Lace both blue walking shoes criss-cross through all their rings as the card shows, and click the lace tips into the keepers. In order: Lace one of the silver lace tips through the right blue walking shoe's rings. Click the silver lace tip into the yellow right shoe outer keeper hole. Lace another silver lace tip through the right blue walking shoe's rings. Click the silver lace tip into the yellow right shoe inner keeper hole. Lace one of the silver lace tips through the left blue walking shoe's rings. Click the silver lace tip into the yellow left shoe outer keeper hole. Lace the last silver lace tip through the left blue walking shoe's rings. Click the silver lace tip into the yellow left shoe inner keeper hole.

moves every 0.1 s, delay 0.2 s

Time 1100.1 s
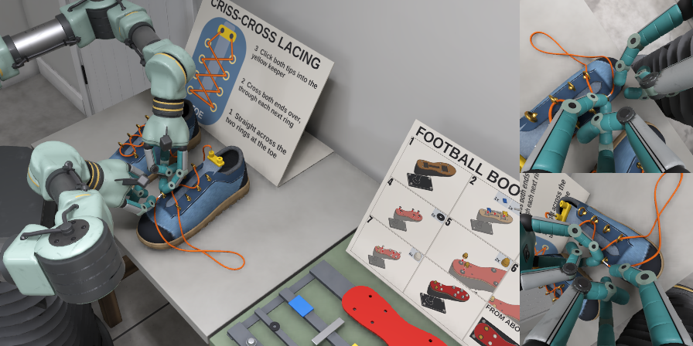C544 R439721468551572546451569447018t500524614i511507646m488506647e435659379 L446723475489589455421465451012t500472601i505496645m495496645e411672558

hold
hold
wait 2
R499499499
hold
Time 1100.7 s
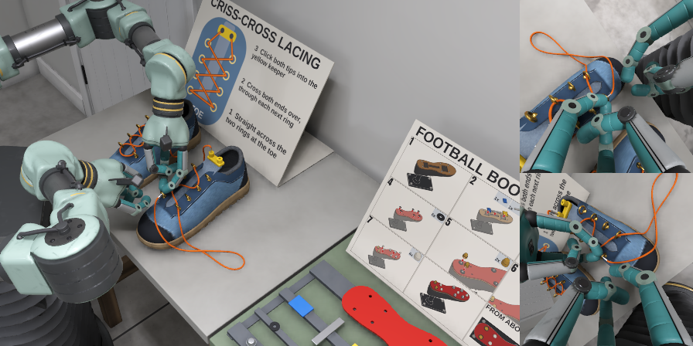C544 R437720467551572546451569447018t500523614i511507646m488506647e434658378 L446723475489589455421465451012t500472601i505496645m495496645e411672558

L499500499
L500499500
L502498501502500498500
L503496501504499495500
L502494501507498490500
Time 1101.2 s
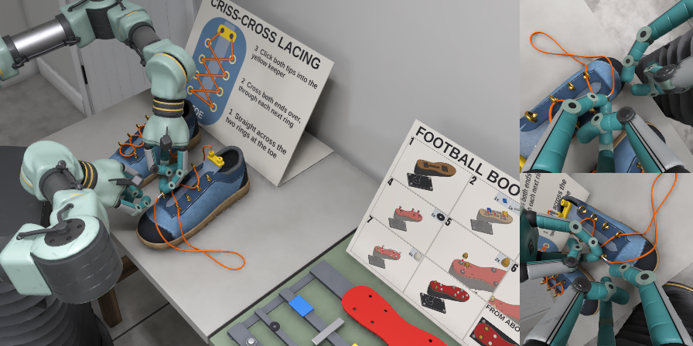C544 R437720467551572546451569447018t500523614i511507646m488506647e434658378 L446723475489589455421465451012t500472601i505496645m495496645e411672558

L500493500510498486500
L498493501510497485500
L498492503509496486500
L498493505506495488500
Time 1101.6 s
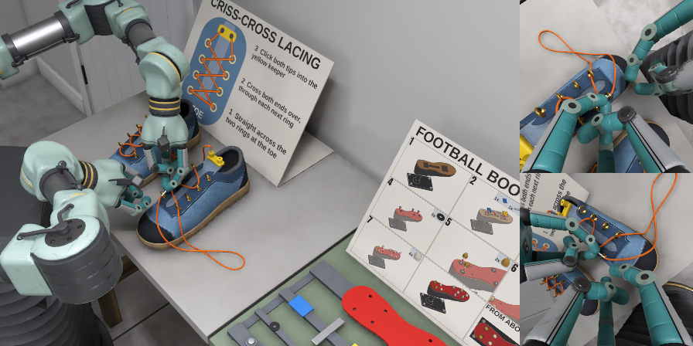C544 R437720467551572546451569447018t500524614i511507646m488506647e434658378 L447722475497592461419475447012t500472601i505496645m495496645e411669557

L499493507504495490500
L499492508501495493500
L499492509500495495500
R500498500 L499490507499496498500
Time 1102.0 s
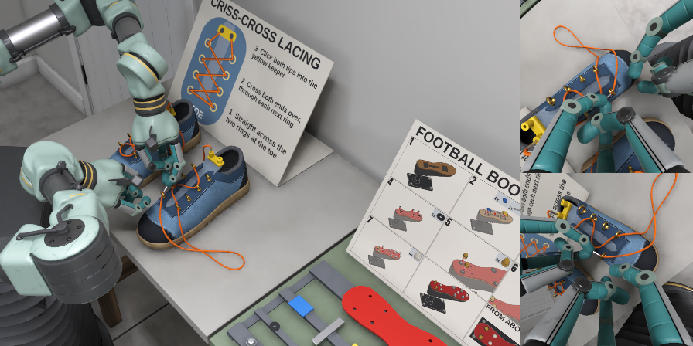C544 R437720467551572546451569447018t500523614i511507646m488506647e434658378 L447720476511594468419490443012t500472602i505496645m495496645e409663558

R501496500501500499500 L498487503
R504492500502500498500 L499487498498499504500
R507489500504500497500 L502490495495499509500
R510486500505500497500e497501487 L505495492492499515500
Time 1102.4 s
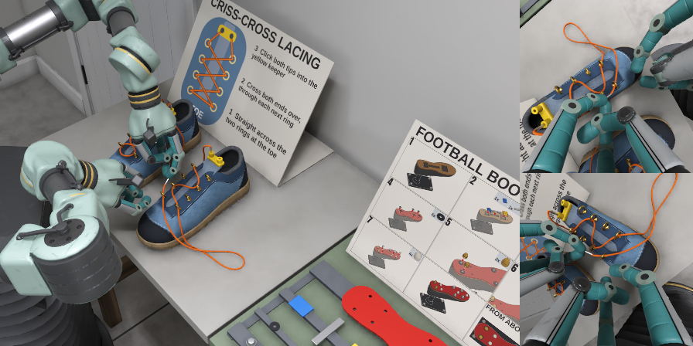C544 R437720467551572546451569447018t500524614i511507646m488506647e434658378 L448717479518593469422495438012t500472601i505496645m495496645e407662561

R512485500506500497500e495500488 L507498491490499519500
R511486501505500497500e497501488 L507499491489499519500
R509488500504500497500e497502491 L506500493490500516500
R506491500503500497500 L504499494493500512500
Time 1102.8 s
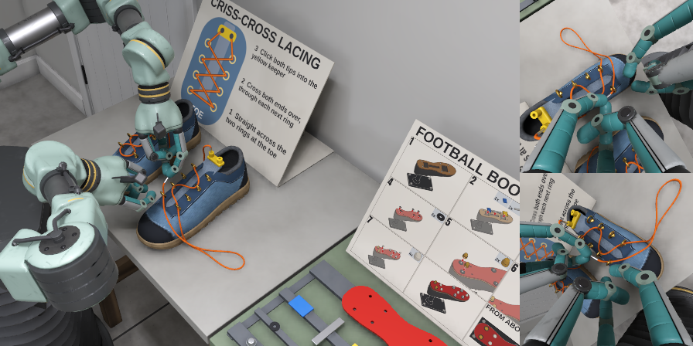C544 R440716467554568550453573451018t500523614i511507646m488506647e433658375 L449715477505593463424479438012t500472602i505496645m495496645e409664559

R503494500
hold
hold
L499499500
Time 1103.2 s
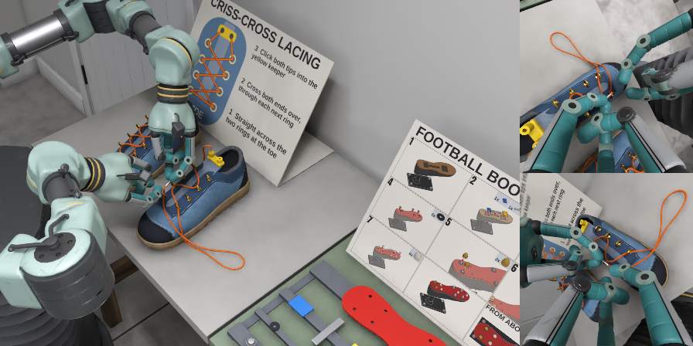C544 R443713467556565552455576453018t500524614i511507646m488506647e432658372 L450715475491589455429463441012t500472601i505496645m495496645e412668556

hold
hold
R501500501501499500500
R503502503502497499500
R506505505504495498500
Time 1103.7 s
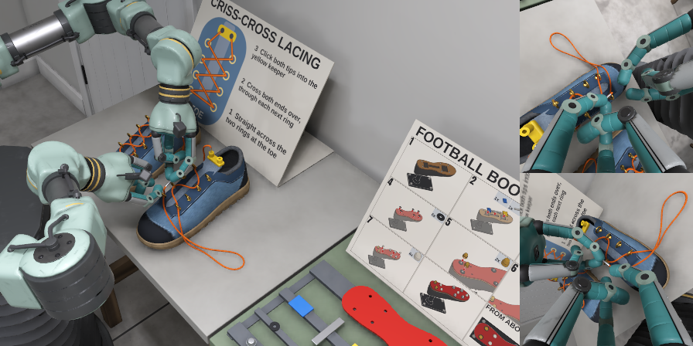C544 R444713467556564552455577454018t500524614i511507646m488506647e432658372 L450715475490588454429462441012t500472601i505496645m495496645e412668556

R508508507505494497500
R508508506504495498500
R506507505
R503505504501498499500
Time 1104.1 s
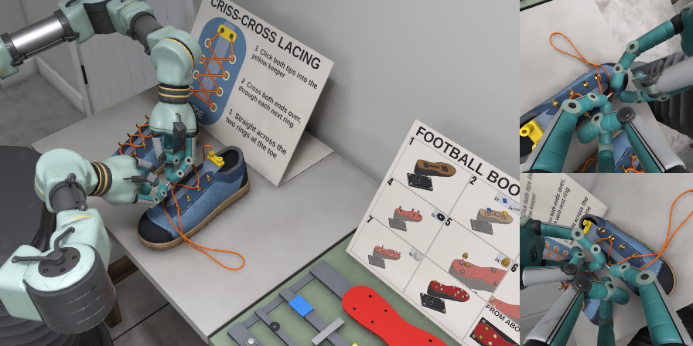C544 R446715469554561558459579455018t500523614i511507646m488506647e433662370 L450715475490588454429462441012t500472601i505496645m495496645e412668556

R501503503
hold
hold
R499500500
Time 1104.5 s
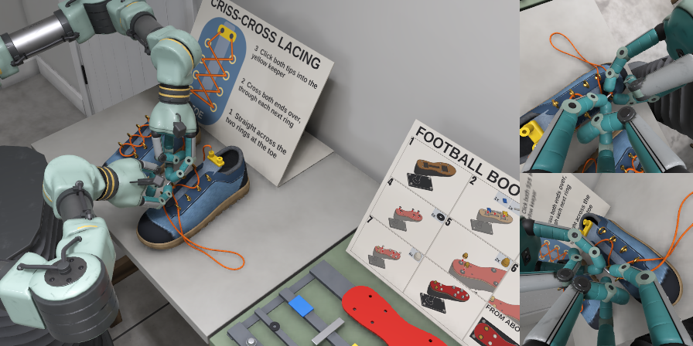C544 R447716471554560560461580455018t500524614i511507646m488506647e433666369 L450715475490588454429462441012t500472601i505496645m495496645e412668556

hold
hold
hold
hold
R499499500
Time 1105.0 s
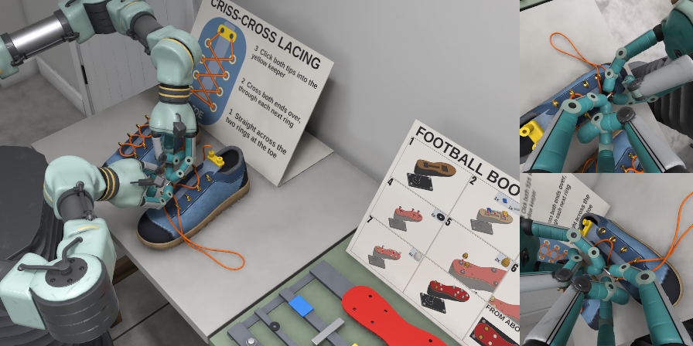C544 R447717471553560560461580455018t500524614i511507646m488506647e433667369 L450715475490588454429462441012t500472602i505496645m495496645e412668556

hold
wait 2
Ri491494496m508496497
Rm510495496
hold
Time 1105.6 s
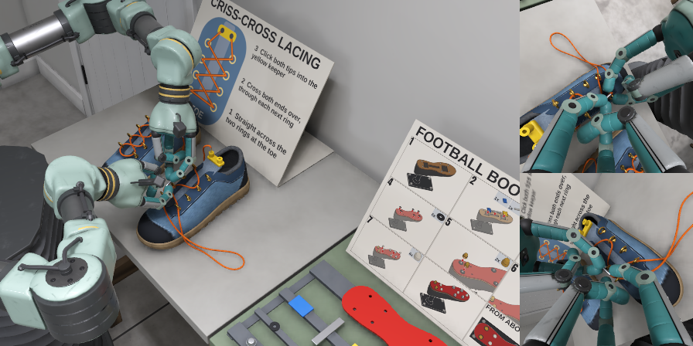C544 R447717471553560560461580455017t500524614i511507646m488506647e433667369 L450715475490588454429462441012t500472601i505496645m495496645e412668556

Ri495498498
Ri492497496m507497496
Ri489496495m510496495
Rt500501499i486495493m513496493
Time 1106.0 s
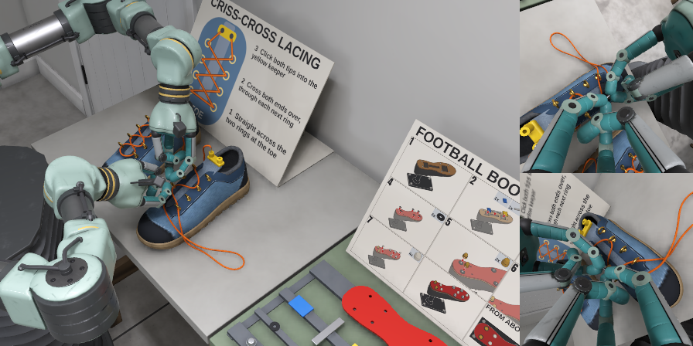C544 R447717471553560560461580455008t500523614i506503644m494502644e433667369 L450715475490588454429462441012t500472602i505496645m495496645e412668556

Ri485495491m516496491
Rt500500501i483495489m517496489
Rt500499500i483496489m518497489
hold
hold
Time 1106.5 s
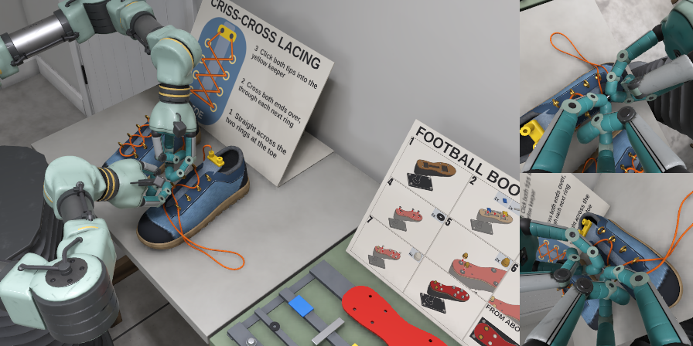C544 R447717470553560560461580455007t500524614i505502645m494501645e433667369 L450715475490588454429462441012t500472601i505496645m495496645e412668556

hold
Rt500501498i508504502m492504502
Ri509505501m491505501
Ri508504500m492504500
Rt500500501i506504501m494504501
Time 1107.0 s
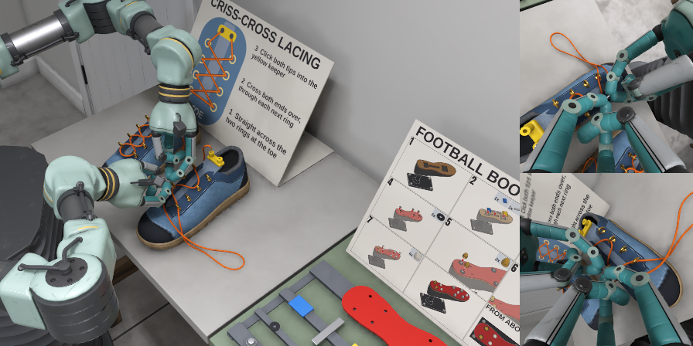C544 R447717471554560560461580455010t500524612i507503645m493503645e433667369 L450715475490588454429462441012t500472602i505496645m495496645e412668556

R499499500i501501501m499501501
Rt500500502m501501501
Rt500500502i498500501m502500501
hold
hold
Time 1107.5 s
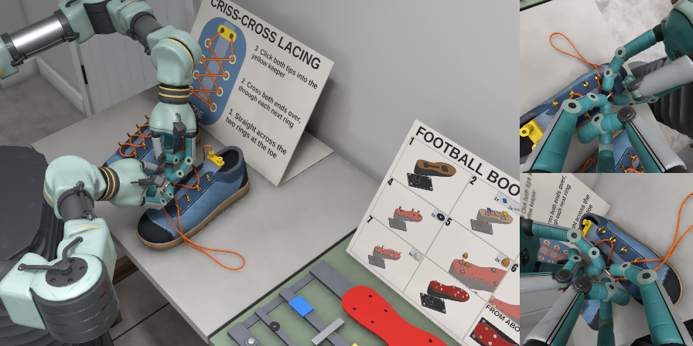C544 R448717471554560560461580455020t500524614i513507647m487507646e433667369 L450715475490588454429462441012t500472601i505496645m495496645e412668556

hold
hold
R499499500
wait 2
Ri490494496m510494496
hold
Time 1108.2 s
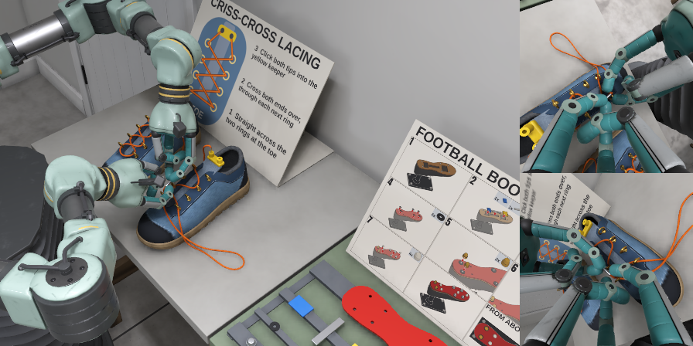C544 R448717471553560560461580455019t500524615i512507647m488507647e433667369 L450715475490588454429462441012t500472601i505496645m495496645e412668556

hold
Ri494497497m506497497
Ri491497495m509497496
Ri488496493m512496494
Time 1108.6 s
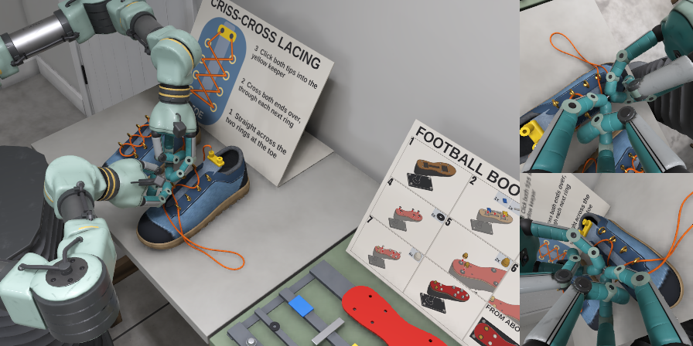C544 R448717471553560560461580455009t500524615i506502645m494502645e434667369 L450715475490588454429462441012t500472601i505496645m495496645e412668556

Ri486496490m514496491
Ri484496490m516496490
Rt500500499i482496489m517497489
hold
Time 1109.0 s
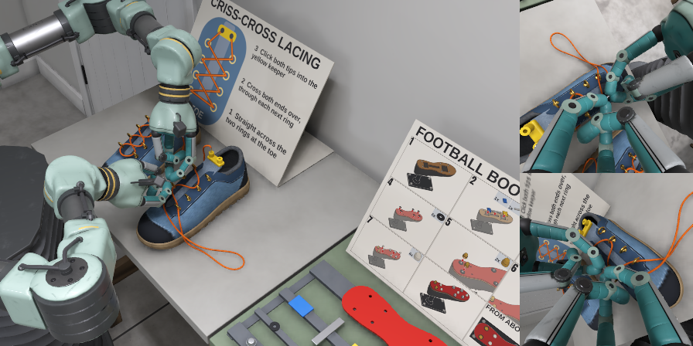C544 R447717471553560560461580455008t500524615i506502645m495501645e434667369 L450715475490588454429462441012t500472602i505496645m495496645e412668556

hold
hold
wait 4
Lt500500501i507496501m494497500
Lt500500499i509495501m492496500
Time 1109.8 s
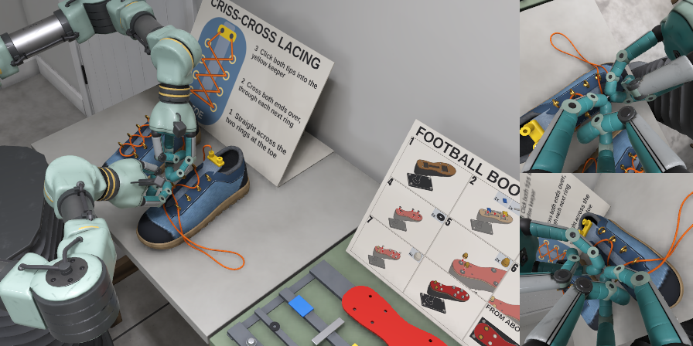C544 R448717471553560560461580455008t500524614i506502645m495501644e434667369 L450715475490588454429462441012t500472602i505496645m495496645e412668556

Lt500500498i508495500m492496499
R499499500 Li510494501m494497500
R499499500 Li503498501m499500501
Lt500500501i499501502m501501503
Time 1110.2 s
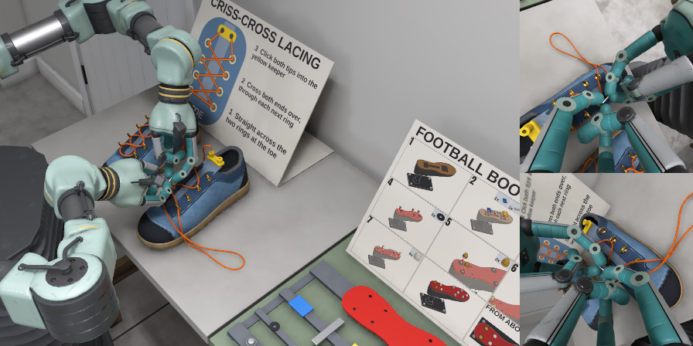C544 R448717471554560560461580455007t500524614i505501644m495501644e434667370 L450715475490588454429462441021t500472601i512492645m489493644e412668556

Li496503501
hold
Lt500500502i498502500m501501500
hold
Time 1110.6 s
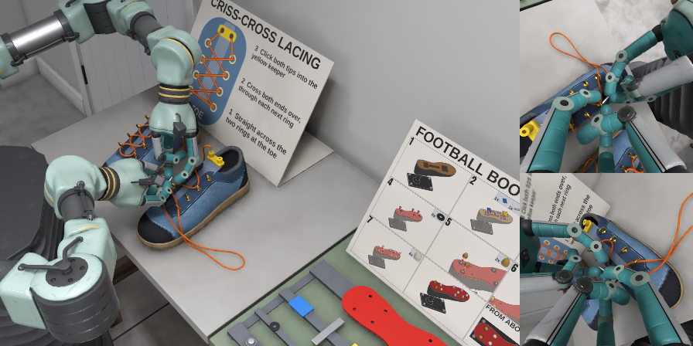C544 R448717471554560560461580455007t500524614i505501644m495501644e434667370 L450715475490588454429462441024t500472600i514491646m487492646e412668556

hold
R500499499499501504500 L501496501
R502499497499503508500 L504493503
R504498495498505514500 L512492501502500501500t500500498
R505498493497506518500e496489495 L520493497504500501500
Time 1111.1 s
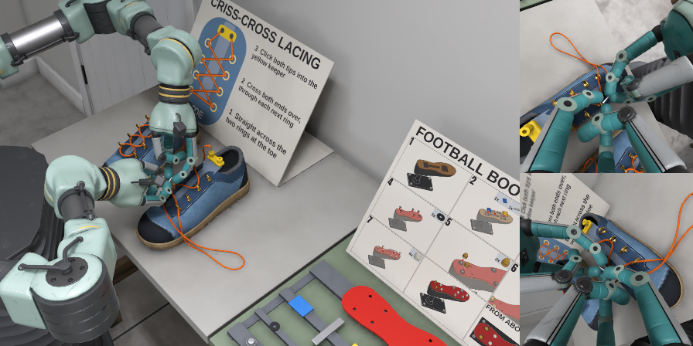C544 R448717471553560560460580455007t500524614i505501644m495501644e434667370 L450715475490588454429462441021t500472603i512493647m488493646e412668556

R506498492497507521500e496489496 L526497492507500502500
R507498492497507522500e496490496 L529500490508500502500
R507498492497507523500 L523501491t500500501
R507498492497507522500 L515501494504500501500
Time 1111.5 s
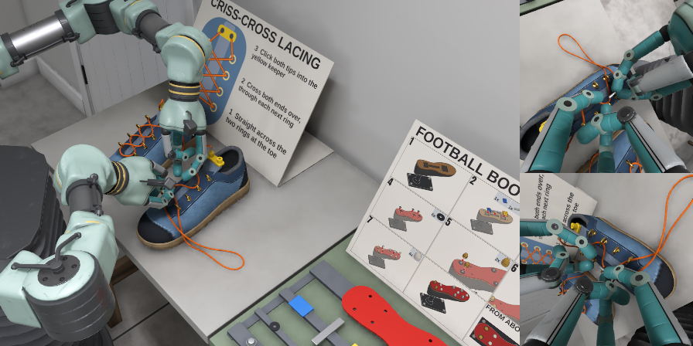C544 R449717469545571555444570455007t500524614i505501644m495501644e432664368 L456713474489590458430463439021t500472601i512493647m488493646e414665550

R507500492497506520500 Lt500500501
R507502493497505517500 L502499499t500500501
R506504494498503511500
R505504495 L499499500t500500498
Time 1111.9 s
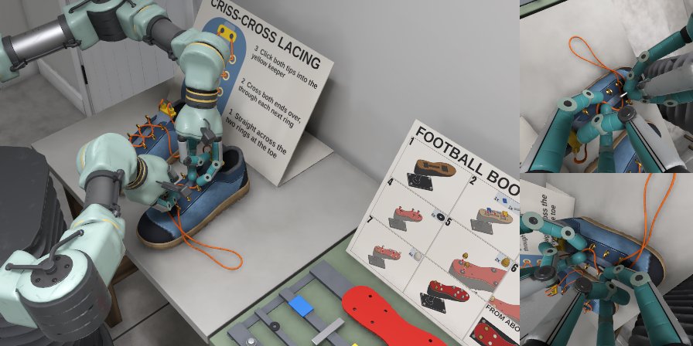C544 R451717466531581550427554459007t500524614i505501644m495501644e431662367 L462714472487592463430465438021t500472602i512493647m488493646e418663542

R503503497
hold
hold
R499499500 Lt500500501
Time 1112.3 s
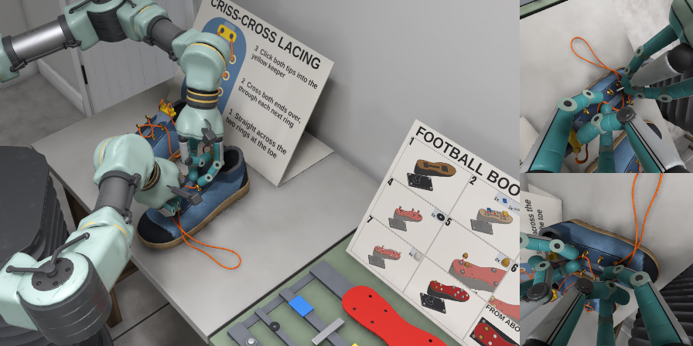C544 R454719464522585547419543460007t500524614i505501644m495501644e431663367 L463714472487592463430465437021t500472601i512493647m488493646e418663541

hold
Lt500500502
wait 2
R500500500501501504500 L499499500503499503500
R500501501502501509500 L500499499506498506500t500500498
R502502501504501514500 L501500498510497511500
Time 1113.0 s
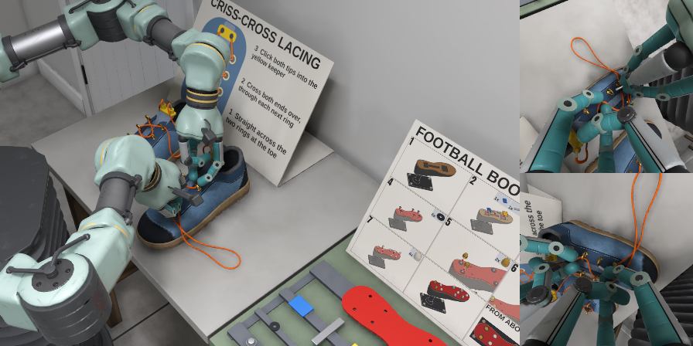C544 R454719464523585547419543460007t500524614i505501644m495501644e432663367 L463714472487592463430465437021t500472602i512493647m488493646e418663541

R502503501505501517500 L502501497512496514500
R503503501505501515500 L502501498513494516500
R502503502504501512500 L502501498514494516500
R501502502 L502501499514494516500t500500501
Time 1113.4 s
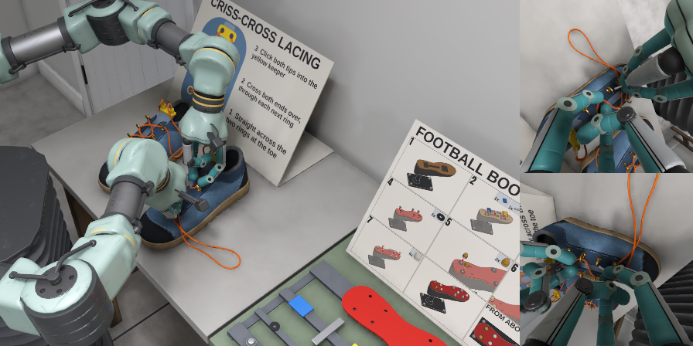C544 R454720464512586550414534463007t500524614i505501644m495501644e432667366 L463714472479593471436464432021t500472600i512493647m488493646e420661533

R500501502 L501501499514495516500t500500502
L501500499512495514500
L500500498510496511500
L499499498506497507500
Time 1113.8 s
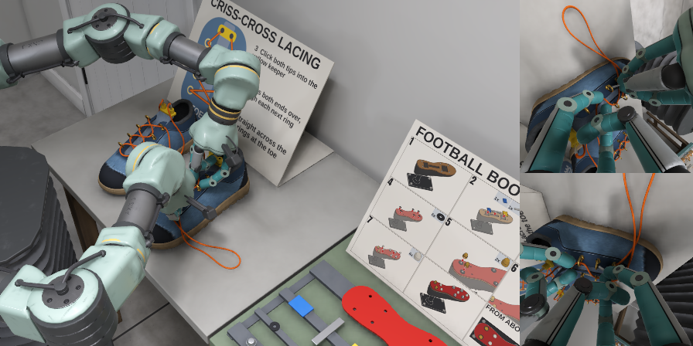C544 R455722464504585553410526464007t500524614i505501644m495501644e433670366 L464715472465592482446465424021t500472601i512493647m488493646e424660515

Lt500500498
hold
hold
hold
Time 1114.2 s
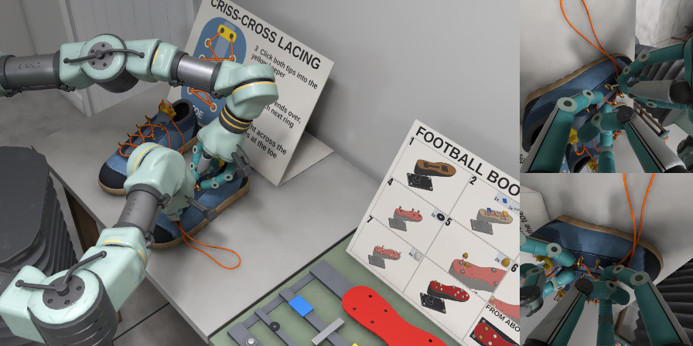C544 R455722464503585553410526464007t500524614i505501644m495501644e433670366 L465715471454588490454467418021t500472602i512493647m488493646e424665498

hold
Lt500500501
Lt500500502
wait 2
R498499501 L496499501
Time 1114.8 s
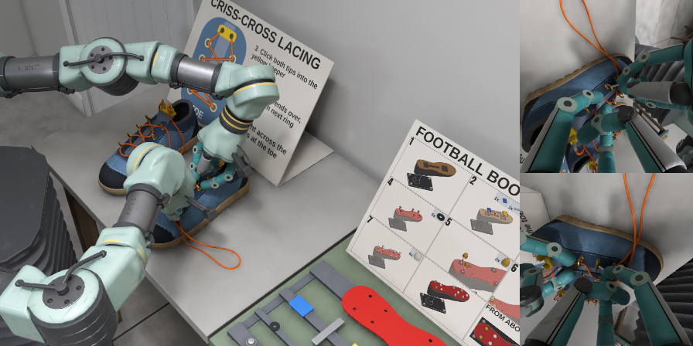C544 R455722464503585553410526464007t500524614i505501644m495501644e433670366 L465715471453588490454467417021t500472601i512493647m488493646e424666498

Lt500500498
hold
hold
hold
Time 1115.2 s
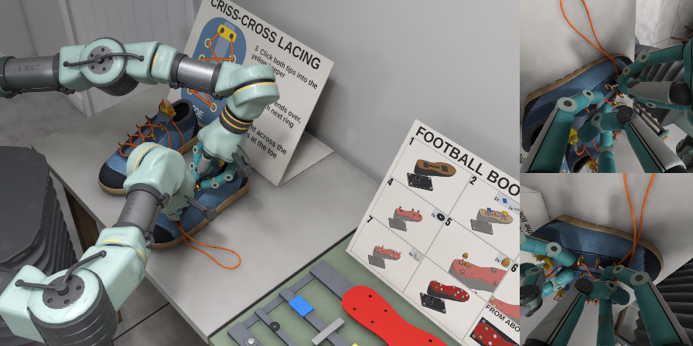C544 R455722465503585553410526464007t500524614i505501644m495501644e433670366 L465715471453588490454467417021t500472602i512493647m488493646e424666497

R499499501
R500499502502501502500 Lt500500501
R501499502504501504500 Lt500500502
R502500502507502505500
R503501501508501504500
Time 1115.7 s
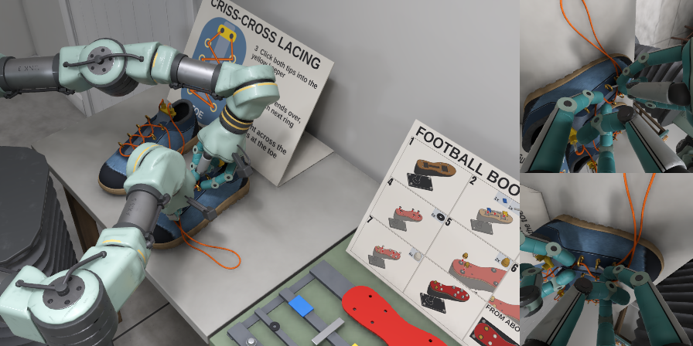C544 R455722465503585553410526465007t500524614i505501644m495501644e433670366 L465715471453588490454467417021t500472601i512493647m488493646e424666497

R503501502508499499500
R502500502508497493500 L495499501t500500498
R501501502508496487500
R500501501508495484500
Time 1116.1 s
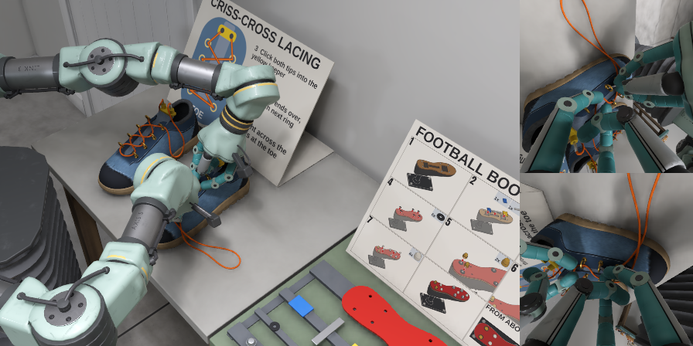C544 R456722465500580560409525468007t500524614i505501644m495501644e432675364 L465715471453588490454467417021t500472602i512493647m488493646e424666497

R500501500509494483500
R499500500510493483500
R499501500510493483500 Lt500500501
R499501500511493484500 Lt500500502
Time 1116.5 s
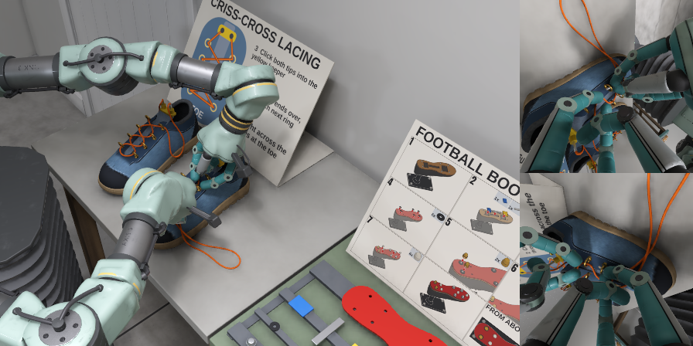C544 R457723466510572568417544466007t500524614i505501644m495501644e431679359 L465715471453588490454467417021t500472600i512493647m488493646e424665498

R499500500509494486500e493515488
R499500500508496489500
R498499500505497493500
Ri496500498m503500498 Lt500500498
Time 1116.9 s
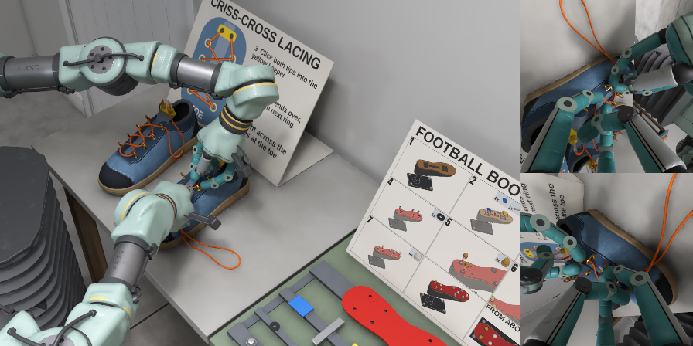C544 R458723466517562577429562466007t500524614i505501644m495501644e428685354 L465715471453588490454467417021t500472602i512493647m488493646e424666498

Rt500500498i494501497m506501497
Rt500500497i491501495m508501495
R499499501i489501493m511500494
Ri487500492m513499492
Ri484499490m516498491 Lt500500501
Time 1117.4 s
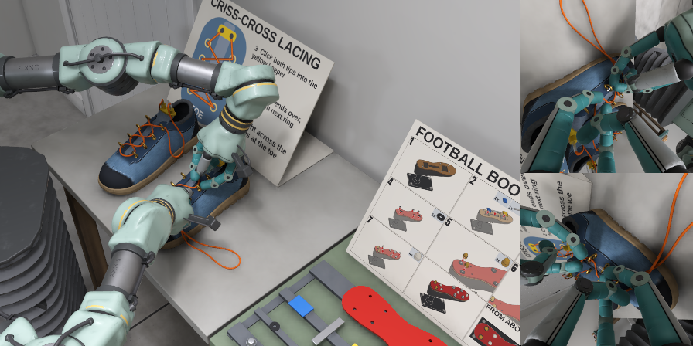C544 R457723465518558579433566467008t500524612i505502644m495502644e426687352 L465715471453588490454467417021t500472600i512493647m488493646e424666498

Lt500500502
hold
hold
hold
Lt500500498
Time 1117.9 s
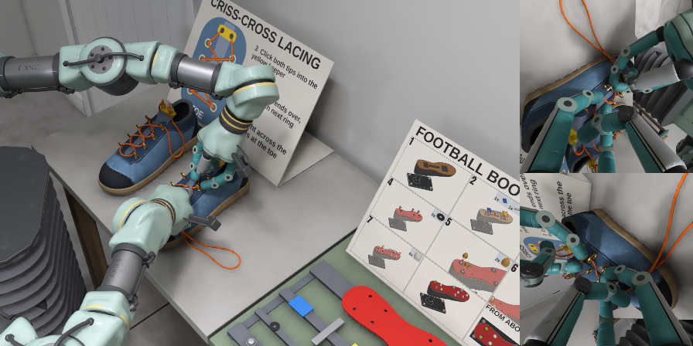C544 R458723466518558579433566467008t500524611i505503644m495503644e426687352 L465715471453588490454467417021t500472602i512493647m488493646e424666498

hold
L495501501
R499498502 L493503499501501499500
R500498502 L490506497
R500498503 L487509495501501499500t500500501
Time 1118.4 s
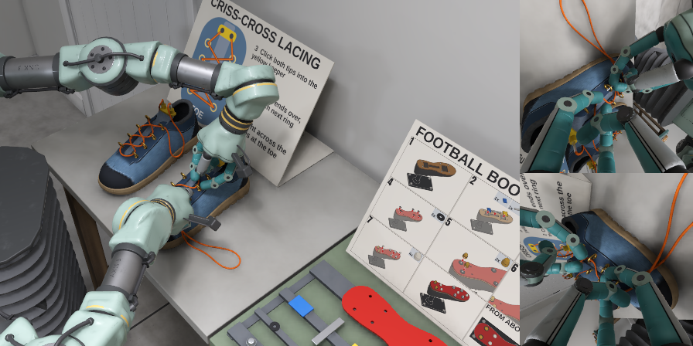C544 R458723466518558579433566467008t500524611i505503644m495503644e426687352 L465715471453588490454467417021t500472600i512493647m488493646e424665498

L487510494501501499500t500500502
L489510496
Rt500500502i496498498m504498498 L491508498
Rt500500503i493496497m506496497 L493507500
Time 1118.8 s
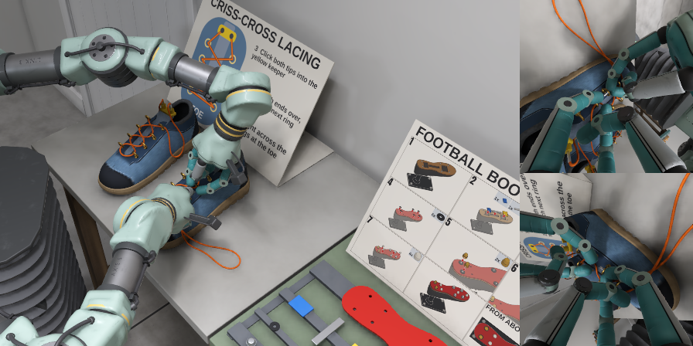C544 R458723466518558579433566466008t500524611i506503644m495503644e427687352 L462718470454588492453468418021t500471601i512493647m488493646e424664503

Rt500500502i490495496m508495496 L494505501t500500498
Rt500500498i488494494m511494494
Ri485495491m513494492
Ri484496490m516495490
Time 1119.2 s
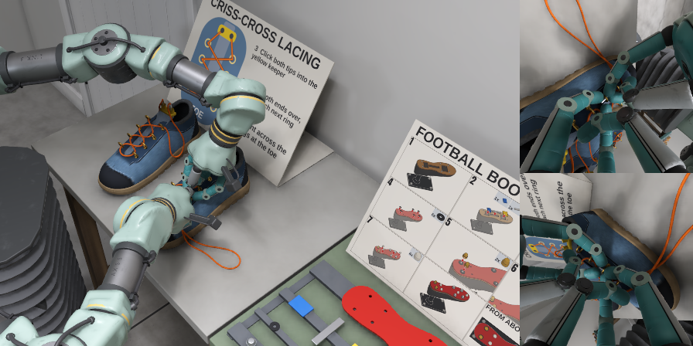C544 R458723466518558579433566466007t500524613i505501644m495502644e427687352 L460721469454589493453469418021t500472602i512493647m488493646e425664506

Lt500501501
hold
Lt500500502
R498498500 Lt500500502
R498499499 Lt500500502
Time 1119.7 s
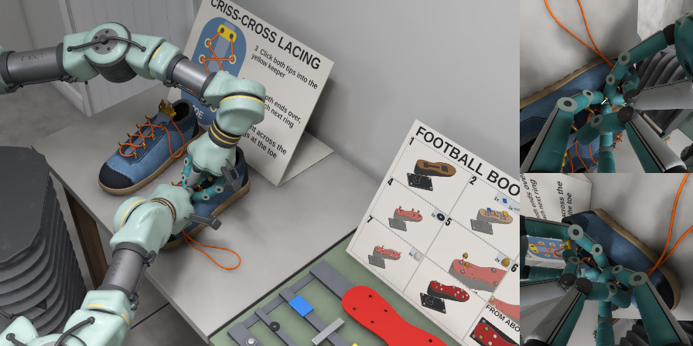C544 R458723466518558579433566467007t500525610i504500644m495500644e427687352 L460721469454589493453469418021t500472600i512493647m488493646e425664507

R497499499
Lt500501498
hold
Li500501500
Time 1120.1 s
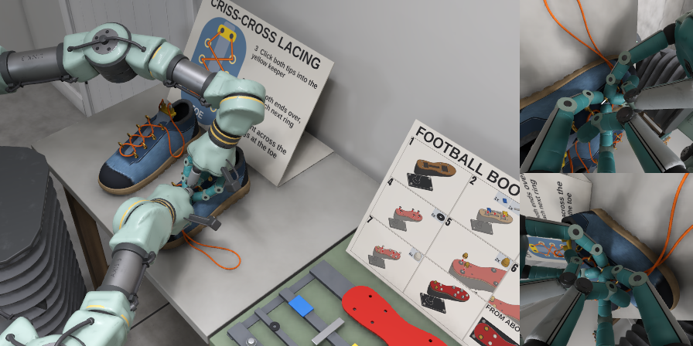C544 R458723466518558579433566467007t500524611i504499644m495499644e426687352 L460721469454589493453469418021t500472602i512493647m488493646e425664507

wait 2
Lt500500501
hold
L498498501t500499502
L499498502
hold
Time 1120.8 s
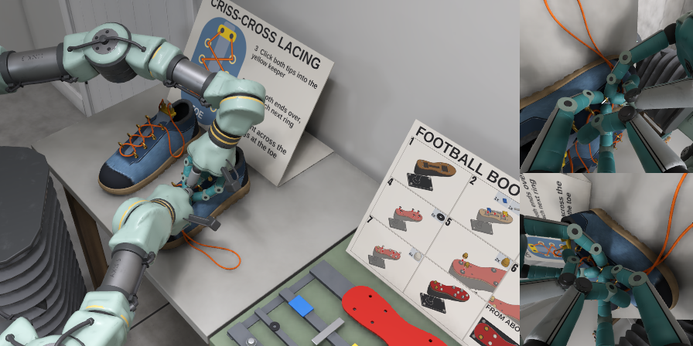C544 R457723466518558579433566467007t500524611i504499644m495499644e426687352 L460721469454589493453469418021t500472601i512493647m488493646e425664507

L499498502t500500498
Lt500501498
Li500499500
hold
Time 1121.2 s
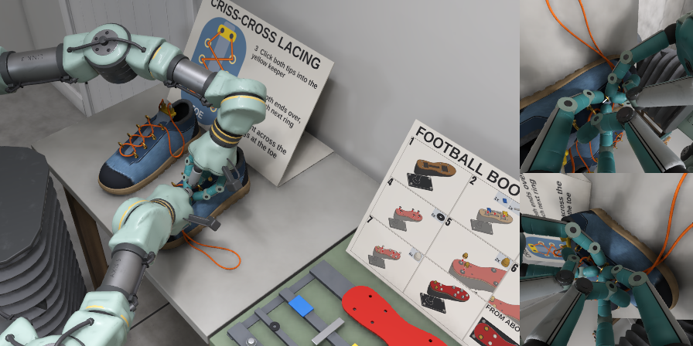C544 R457723466518558579433566467007t500524611i504499644m495499644e426687352 L461721469454589493453469418021t500471602i512494647m488493646e425664506

hold
Lt500500501
Lt500499502
L496499501
L495499502
hold
Lt500501498
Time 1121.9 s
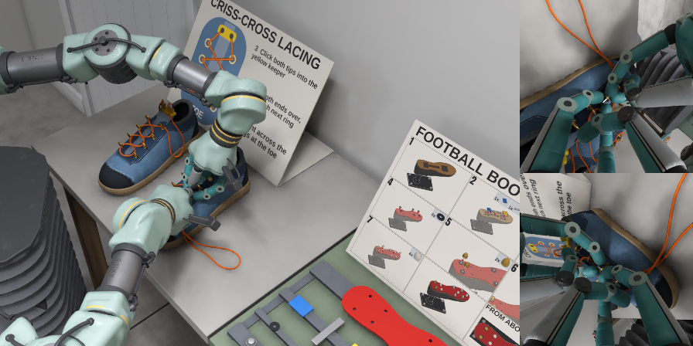C544 R457723466518558579433566467007t500524611i504499644m495499644e426687352 L461721469454589493453469418021t500472602i512493647m488493646e425664506

hold
hold
hold
Li490506496m509506496
Lt500499501
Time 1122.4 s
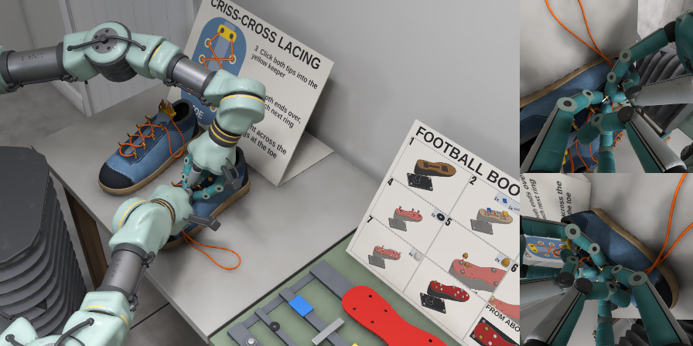C544 R457723466518558579433566467007t500524611i504499644m495499644e426687352 L460721469454589493453469418021t500472600i512493647m488493646e425664507

Lt500499502i488507495
Li487507493m506503498
L497499500i485508491m509503496
Li484508489m513504495
